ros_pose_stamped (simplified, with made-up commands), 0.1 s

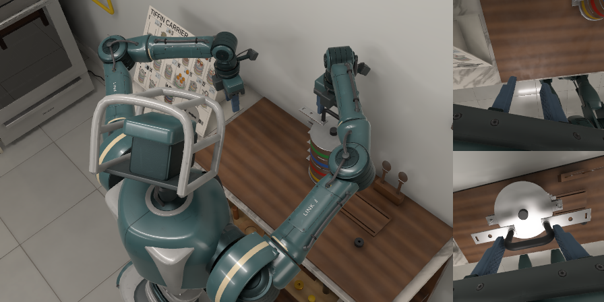R 555 -8 293, 0 0 -100, 1 -100 0, 78. L 417 253 274, 0 -1 -100, -35 -94 1, 40. Base. Camera -217 -587 1378, 36 51 -78, 74 -67 -10
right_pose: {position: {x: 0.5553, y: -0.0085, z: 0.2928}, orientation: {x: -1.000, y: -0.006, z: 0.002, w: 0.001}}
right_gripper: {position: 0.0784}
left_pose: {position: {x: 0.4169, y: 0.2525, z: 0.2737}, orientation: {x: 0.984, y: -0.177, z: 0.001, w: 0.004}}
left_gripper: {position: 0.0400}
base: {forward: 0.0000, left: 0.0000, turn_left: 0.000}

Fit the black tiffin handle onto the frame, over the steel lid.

right_pose: {position: {x: 0.5772, y: -0.0024, z: 0.2848}, orientation: {x: -1.000, y: -0.006, z: -0.002, w: 0.000}}
right_gripper: {position: 0.0688}
left_pose: {position: {x: 0.4171, y: 0.2524, z: 0.2737}, orientation: {x: 0.984, y: -0.177, z: 0.001, w: 0.004}}
base: {forward: -0.0001, left: 0.0000, turn_left: 0.000}
